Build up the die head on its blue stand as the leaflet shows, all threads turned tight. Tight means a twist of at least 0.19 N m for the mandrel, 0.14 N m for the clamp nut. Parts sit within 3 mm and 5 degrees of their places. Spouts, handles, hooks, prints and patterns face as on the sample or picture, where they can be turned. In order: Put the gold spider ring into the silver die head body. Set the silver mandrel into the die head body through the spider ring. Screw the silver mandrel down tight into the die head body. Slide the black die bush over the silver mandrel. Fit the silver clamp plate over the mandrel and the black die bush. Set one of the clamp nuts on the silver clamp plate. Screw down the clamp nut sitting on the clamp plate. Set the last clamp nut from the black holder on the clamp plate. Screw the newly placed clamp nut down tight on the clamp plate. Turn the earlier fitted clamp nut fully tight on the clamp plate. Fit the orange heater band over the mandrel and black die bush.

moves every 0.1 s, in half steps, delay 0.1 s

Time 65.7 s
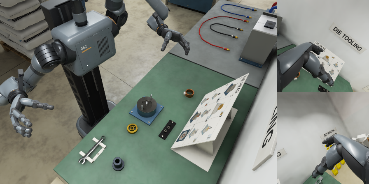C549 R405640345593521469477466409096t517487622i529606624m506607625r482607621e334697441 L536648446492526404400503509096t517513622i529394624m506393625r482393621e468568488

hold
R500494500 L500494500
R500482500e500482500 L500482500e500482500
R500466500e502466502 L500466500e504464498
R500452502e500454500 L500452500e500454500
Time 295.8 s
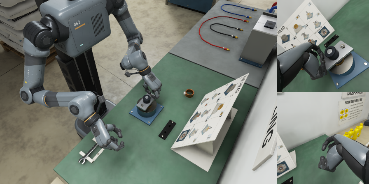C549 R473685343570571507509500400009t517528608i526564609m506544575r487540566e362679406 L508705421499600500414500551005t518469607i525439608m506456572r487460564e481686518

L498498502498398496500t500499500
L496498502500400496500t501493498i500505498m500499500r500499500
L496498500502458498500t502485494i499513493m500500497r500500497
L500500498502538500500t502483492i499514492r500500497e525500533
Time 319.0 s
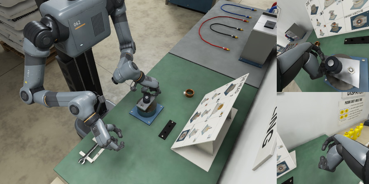C549 R474685343570571507509500400009t517528608i526564609m506544575r487540566e362679406 L508705422501600500401501484001t517467607i525443609m506456568r487459561e475686504

L500506500502524502500t503485493i499514491m500500497
L502504500502542502500t503483492i499516489m500500497r500499498
L502504500502552500500t504481490i499518487m500500497r500499498
L502504500500552500500t504479488i499519485m500499498
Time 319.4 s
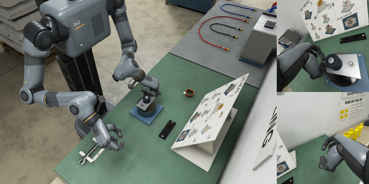C549 R474685343570571507509500400009t517528608i526564609m506544575r487540566e362679406 L508705422500600500400500505000t517466607i525443609m506456565r487459558e477686508

L502506498500552502500i498520485r500499499
L502506498502552502500e535490548
L502506498502554500500
L502506498502548500500
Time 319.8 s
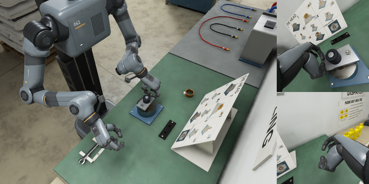C549 R473685343570571507509500400009t517528608i526564609m506544575r487540566e362679406 L508705422500600500409500542001t518467607i525443609m506455563r486458557e484685517

L502506498500528500500
hold
hold
Lt501486493i499514491
Lt500496498i500504498
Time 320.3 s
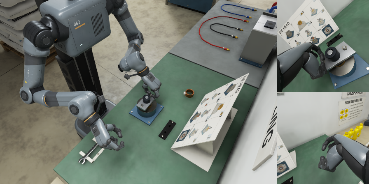C549 R473685343570571507509500400009t517528608i526564609m506544575r487540566e362679406 L508705421501600500417501556001t518467607i525443609m506455563r486458557e487684523

Lt500501500i500499500
Lt500502500i500498500
L500504500t500502500i500497500
Lt500503500i500497500
Lt500504501i500496501
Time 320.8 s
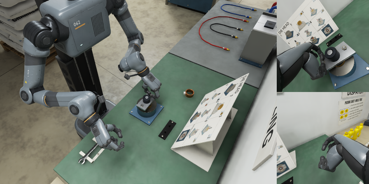C549 R473685343570571507509500400009t517528608i526564609m506544575r487540566e362679406 L508705421501600500418501557004t518469607i525442608m506455563r486458557e487684523

Li500496501
L500502500500496500500t500503501i500496501
L500500500500480500500i500497501
L500500502500466500500t500502501
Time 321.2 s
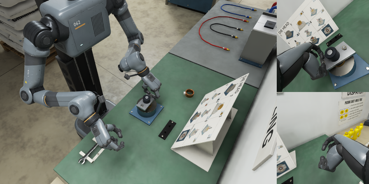C549 R474685343570571507509500400009t517528608i526564609m506544575r487540566e362679406 L508705421501600499416501555009t518472607i525438609m506455563r486458557e486684521

L500500502500460500500t499502501i500498501m500501503r500501502
L498500502500464500500t500499500i500502500m500501511r500502510
L500500500500480500500t500494498i499506497m500501508r500502507
L500500500t501490496i499509495m500500502r500500502
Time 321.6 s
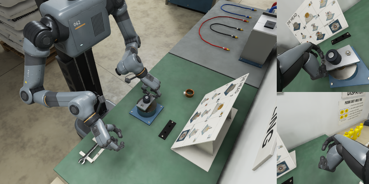C549 R473685342570571507509500400009t517528608i526564609m506544575r487540566e362679406 L508705422500600500405500531009t518472607i525438609m506457571r487460563e482686516

Lt499499501i500498501m500500499r500500499
Lt499504502i500498502m500500503r500500503
Lt500497499i499504499m500500502r500500502
Lt501495498m500499500r500499500
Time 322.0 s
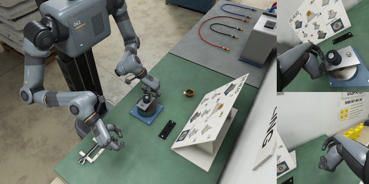C549 R474685343570571507509500400009t517528608i526564609m506544575r487540566e362679406 L508705422500600500405500530005t517470607i525440608m506457573r487460565e482686516

Lt500501501i500499501m500500501r500500501
L500502500t500498500i500502500
L500504500t501489496i499510495m500500499r500500499
L500504500500506500500t502488495m500500497r500500497
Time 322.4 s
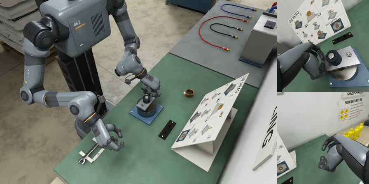C549 R474685343570571507509500400009t517528608i526564609m506544575r487540566e362679406 L508705422500600500405500530002t517468607i525442608m506456574r487460566e482686516

L502504500502526500500t502487495i499511494e522494522
L502504500502542500500i499512493m500500497r500500497
L502504500500550500500t502487494m500500497
L502504498500552502500t502486494i499513493m500500497r500499498
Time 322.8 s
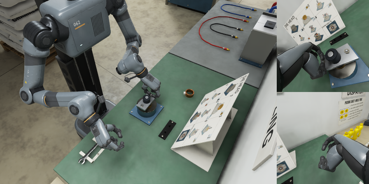C549 R473685343570571507509500400009t517528608i526564609m506544575r487540566e362679406 L508705421501600500413501550000t518466607i525443608m506456570r487459562e487684522

L502504498502554502500t502485493i499514492r500499498
L504506498502554500500
L504506498500552500500t501484492i499515490m500499499
L504506498500546502500e539476528
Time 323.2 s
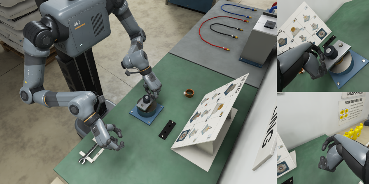C549 R473685343570571507509500400009t517528608i526564609m506544575r487540566e362679406 L508705421501600500435500576001t519467607i525442609m506456568r487458560e492681527

L504506498500528502500t501482491i499516489m500500498r500500499
hold
L504506500t501481490i498517488m500500499r500499499
hold
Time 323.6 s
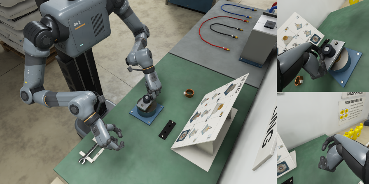C549 R473685343570571507509500400009t517528608i526564609m506544575r487540566e362679406 L508705421500600499452501588002t518467607i525442609m506456566r487458559e497678531

hold
Lt500491496i499509495
Lt501500500i500500501r500501500
Lt500501500i500499500
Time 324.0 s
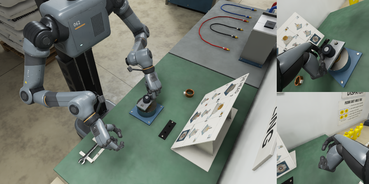C549 R473685343570571507509500400009t517528608i526564609m506544575r487540566e362679406 L508705421500600499452501588002t519468607i525442609m506456565r487458558e497678531

Lt500502500i500498500
Lt500503500i501497500
Lt500503500i501496500
Lt500503501
Li500496501
L500502500502480500500t499503501
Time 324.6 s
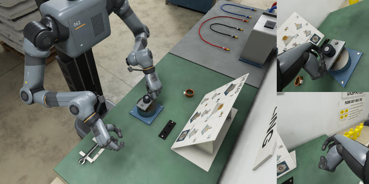C549 R474685343570571507509500400009t517528608i526564609m506544575r487540566e362679406 L508705421500600499453501588007t519471607i525439608m506456565r487458558e497678531

L500500502502450500500
L498500502500428498500i500498501
L496500502498422498500t499499501m500501510r500501508
L496500502500442498500t500496499i500503499m500501509
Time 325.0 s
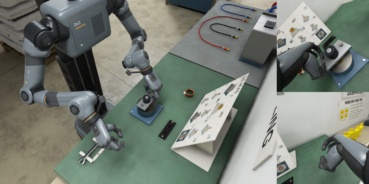C549 R474685343570571507509500400009t517528608i526564609m506544575r487540566e362679406 L509705421500600500428500569010t518473607i525437609m506456565r487458558e491682525

L500500502500472498500t500492497i499508496m500500503r500500503
Lt501489496i499511495m500500497r500500497
Lt499503501i500499501m500500502r500500502
Lt500503501i500498502
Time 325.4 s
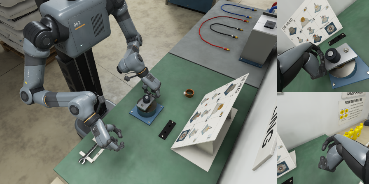C549 R474685343570571507509500400009t517528608i526564609m506544575r487540566e362679406 L508705421500600500412501548002t518468606i525442607m506457571r487459563e485685520

Lt501494498i500506498m500499501r500500501
Lt501492497m500500497r500500497
Lt501492497i500507497
Lt501491496i499508496m500500497r500500497
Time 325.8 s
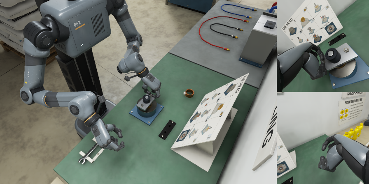C549 R474685343570571507509500400009t517528608i526564609m506544575r487540566e362679406 L508705421501600500412501548002t518468607i525443608m506456572r487460564e485685520

Lt501490496i499509496m500500497r500499498
Lt501489496i499510495r500499498
L500502500t502488495i499511494m500500498
L500504502t502487495i499512494r500500499
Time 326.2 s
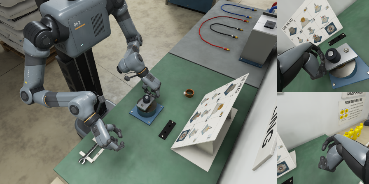C549 R473685343570571507509500400009t517528608i526564609m506544575r487540566e362679406 L508705421501600500412501548001t517467607i525443608m506457569r487459561e485685520

L500506502
L500506500502512502500t502486494i499513493r500500499
L502508500502534502500e525488527
L502508500502548500500t503485493i499514491m500499499e536482540
L504506500500552500500e536478540
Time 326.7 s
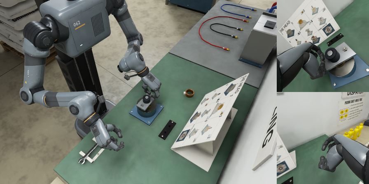C549 R473685343570571507509500400009t517528608i526564609m506544575r487540566e362679406 L508705421500600500421500561000t517467607i525443609m506456568r487459560e490683524

L504506500500552502500t503485492i499515490m500500499r500499499
L504508498502552502500
L502508498502538500500t501483491i499516489m500500499
L502506500500518500500
